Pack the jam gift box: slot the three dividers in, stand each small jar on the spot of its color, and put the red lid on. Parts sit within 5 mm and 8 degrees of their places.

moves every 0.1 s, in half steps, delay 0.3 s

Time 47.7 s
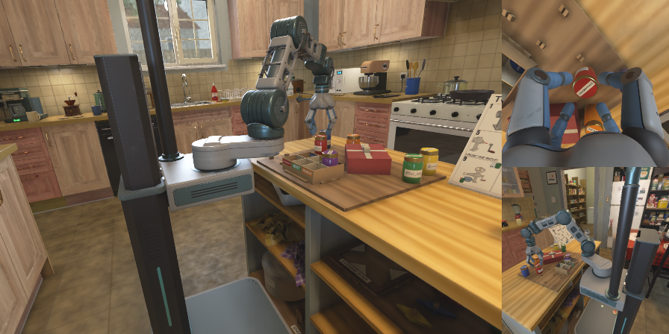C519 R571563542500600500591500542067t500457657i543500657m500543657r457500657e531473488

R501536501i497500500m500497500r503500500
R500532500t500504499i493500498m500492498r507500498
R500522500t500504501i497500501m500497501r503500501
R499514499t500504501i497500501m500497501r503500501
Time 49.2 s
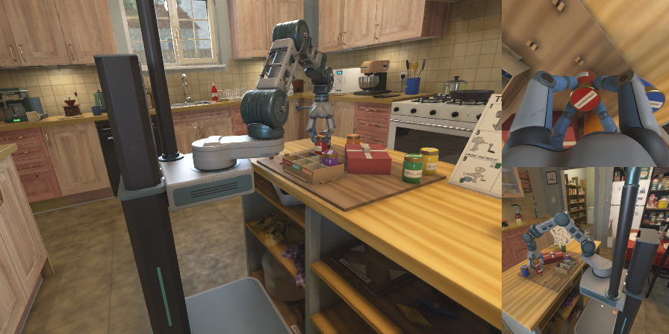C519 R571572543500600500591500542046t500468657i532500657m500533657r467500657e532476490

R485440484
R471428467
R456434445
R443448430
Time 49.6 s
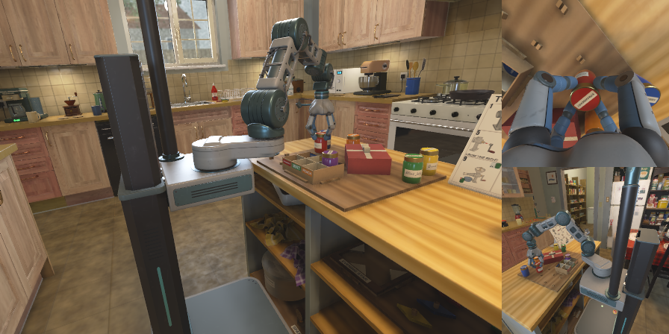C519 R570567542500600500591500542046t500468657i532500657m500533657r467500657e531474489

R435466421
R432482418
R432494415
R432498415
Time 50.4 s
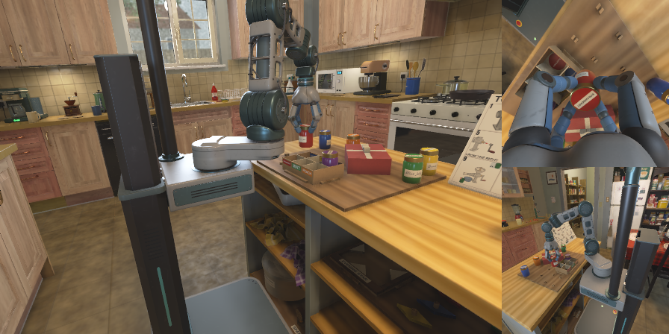C519 R547554512501600501591499542046t500468657i532500657m500533657r467500657e512461458

R468510464
R485508481
R493504493
hold
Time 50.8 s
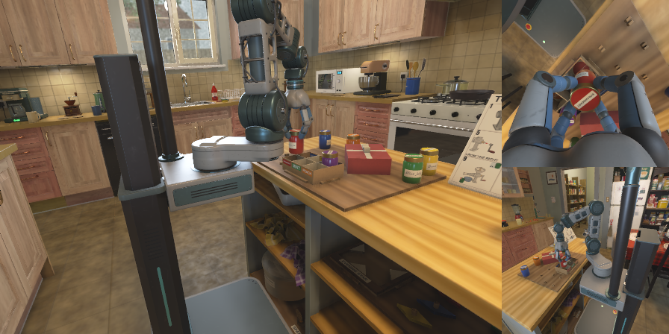C519 R536556498501600501591499542046t500468657i532500657m500533657r467500657e503460441

R500498500
hold
hold
R499506501
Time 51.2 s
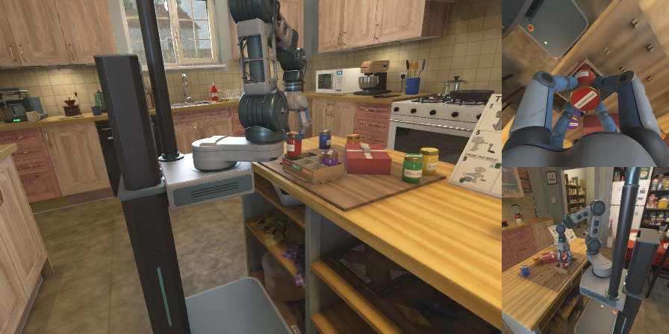C519 R534557496500600500591500542046t500468657i532500657m500533657r467500657e502461439

R499516501499500499500
R499532501
R500544500
R500546500
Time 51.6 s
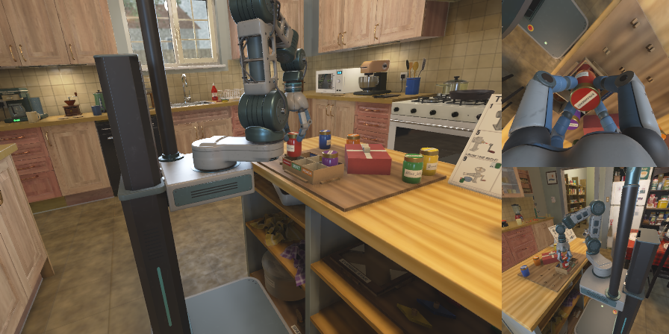C519 R534558496500600500591500542046t500468657i532500657m500533657r467500657e503461440

R500540500
R500530500t500514495m499476490e515502513
R499522499t500511496i484500494m499482493r517500493
R497512497t500504499i494500498m500494498r506500498
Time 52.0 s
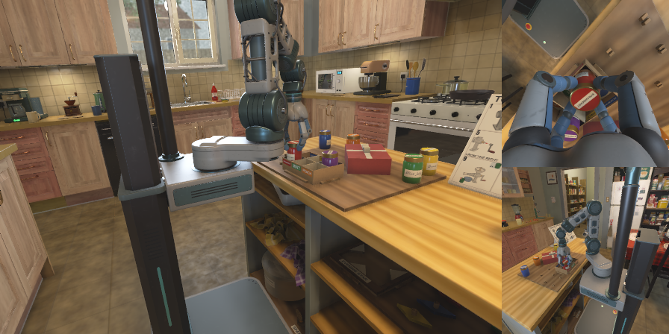C519 R534567496500600499591500542046t500468657i532500657m500533657r467500657e505460444

R500506503t500499500i501500500m500501500r499500500
Rt500497500i503500500m500503500r497500500
Rt500495500i505500500m500505500r496500500
Rm500504500
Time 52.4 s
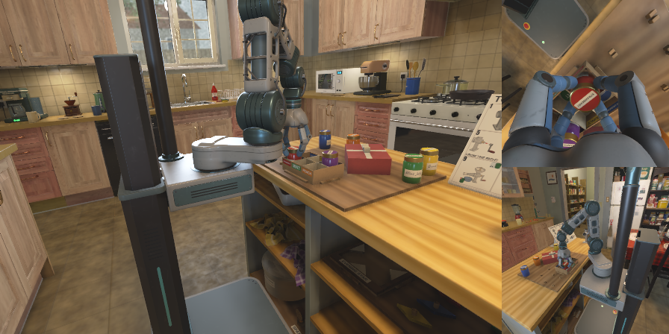C519 R534571496501600499591500542047t500467657i532500657m500534657r466500657e507461447

hold
Rt500498500i502500500
R499492499r499500500
R500480500
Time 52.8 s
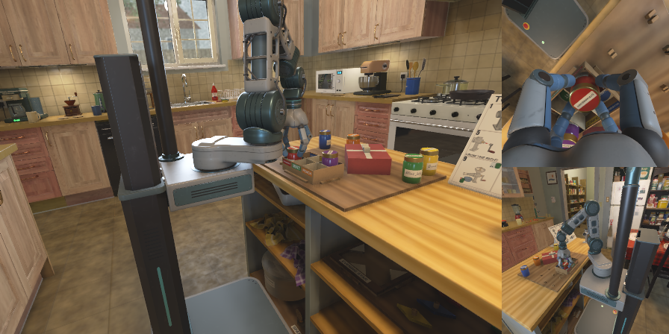C519 R534572496501600500591500542057t500462657i537500657m500539657r462500657e508461447

R503456500i501500500
R506430503501498499500
R518424510501496499500t500495500i506500500m500505500r495500500
R535438519500496497500
R560464534500496497500
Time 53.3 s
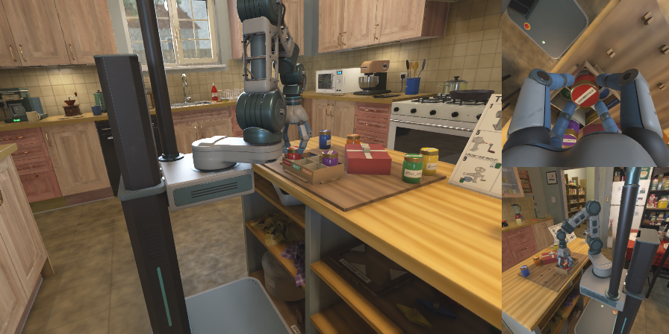C519 R534567496501600500591500542059t500461657i539500657m500539657r461500657e506460444

R581488547500496497500m500502500
R595504553501496496500
R601510556501494496500
R601510556501494496500
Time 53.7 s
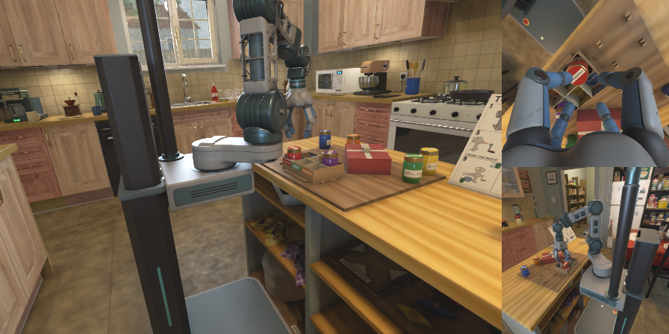C519 R542554500502600501589497545068t500456657i544500657m500543658r457500657e506460443

R602510557503496494500
R602512557503496494500e564532563
R602510554503496494500e567538561
R602510554503496494500
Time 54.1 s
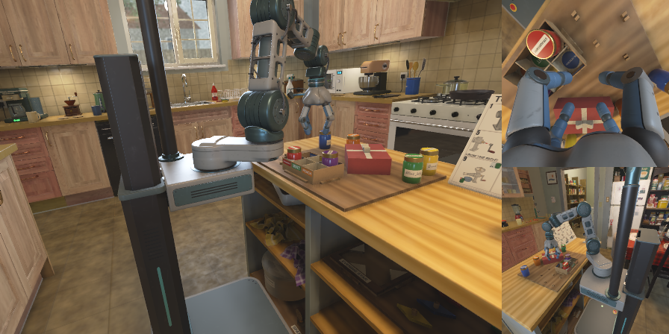C519 R562555512504600502588496548069t500456657i544500657m500544658r456500657e517463459

R602510557503496494500
R598512556503496494500
R591514551501496496500
R573516541501496496500
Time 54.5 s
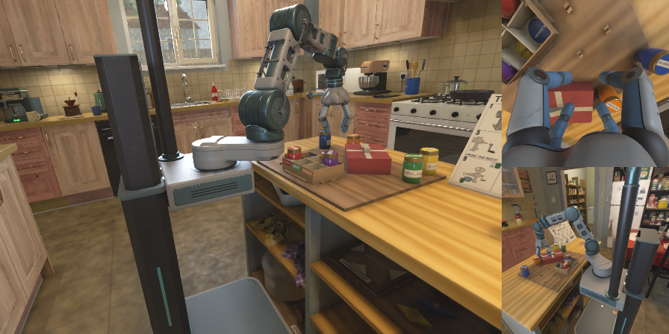C519 R583557524506600503586493550069t500456657i544500657m500544658r456500657e531470473

R546520528
R522516515
hold
hold
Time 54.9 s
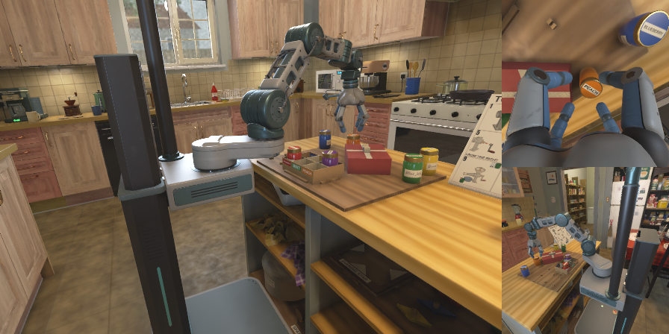C519 R601560535507600504584491553069t500456657i544500657m500544658r456500657e543480486

hold
R500500500501500499500
hold
hold
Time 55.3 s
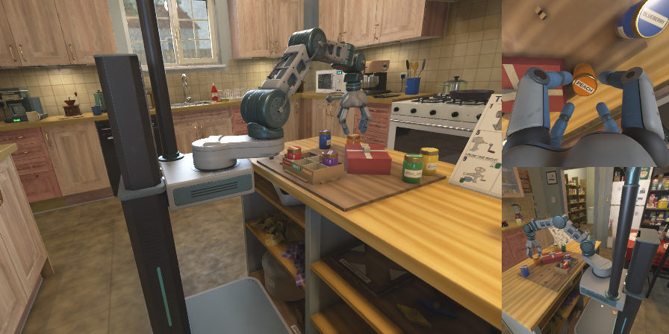C519 R604562536508600505584490553069t500456657i544500657m500544658r456500657e545483488

R500508500
R500520500t500504500i496500500m500496500r504500500
R500532500t500503500i494500499m500494499r506500499
R500538500i496500500m500497500r503500500
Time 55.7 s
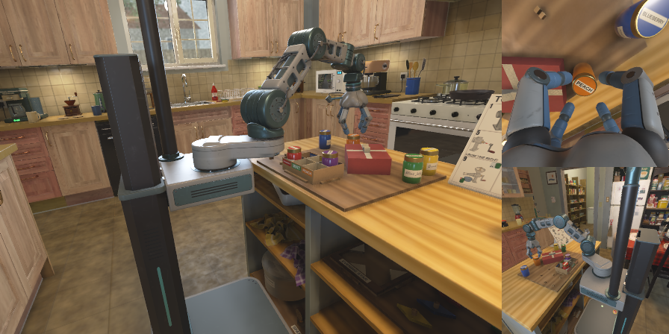C519 R604562536509599505584490553069t500456657i544500657m500544658r456500657e544482488

R500536500t500505499i493500498m500492498r507500498
R500526500t500504501i497500501m500496501r503500501
R500514500t500504501i497500501m500496501r503500501
R500508500t500503501i498500501m500497501r502500501
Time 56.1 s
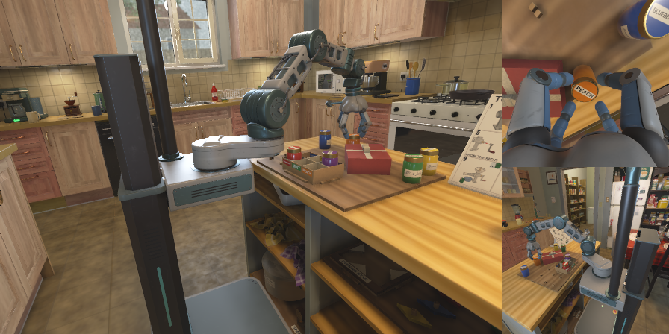C519 R604568537509599505584490553062t500459657i540500657m500540657r460500657e545484488

Rt500505500i496500500m500495500r504500500
R500504500t500501500i495500500m500494500r505500500
Rm500499499r505500500
Rt500504499i497500499m500495498r503500499
